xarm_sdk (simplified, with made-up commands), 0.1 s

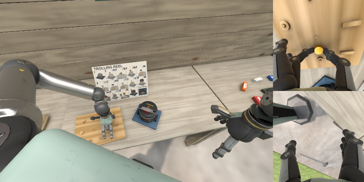R 350 -235 1182, 0 1 -100, 97 -26 -1, 126, tips 0 -75 145, 23 74 147, 0 74 147, -23 74 147. L 332 304 872, -3 -1 -100, 93 37 -3, 20, tips 0 21 145, 23 -87 140, 0 -17 146, -23 -86 142. Base. Head 20 51. Camera 126 27 1610, 59 22 -78, 34 -94 0
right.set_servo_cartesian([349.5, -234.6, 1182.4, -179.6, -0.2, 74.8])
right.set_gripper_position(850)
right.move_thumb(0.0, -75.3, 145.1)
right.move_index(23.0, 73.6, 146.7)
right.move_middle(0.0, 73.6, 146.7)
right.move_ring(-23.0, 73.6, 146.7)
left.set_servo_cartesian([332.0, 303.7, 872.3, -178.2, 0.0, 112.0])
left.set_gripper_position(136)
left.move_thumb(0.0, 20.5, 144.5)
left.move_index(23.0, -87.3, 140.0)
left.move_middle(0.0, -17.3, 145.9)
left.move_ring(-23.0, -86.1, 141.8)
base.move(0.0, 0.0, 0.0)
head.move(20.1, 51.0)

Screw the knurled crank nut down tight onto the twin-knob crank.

right.set_servo_cartesian([349.3, -234.5, 1182.5, -179.6, -0.3, 74.8])
left.set_servo_cartesian([335.2, 299.8, 895.7, -178.2, 0.0, 112.5])
left.set_gripper_position(37)
left.move_thumb(0.0, 12.6, 141.9)
left.move_index(23.0, -80.4, 144.0)
left.move_middle(0.0, -5.5, 141.9)
left.move_ring(-23.0, -89.0, 139.7)
base.move(0.0, -0.1, 0.0)
head.move(20.0, 51.0)
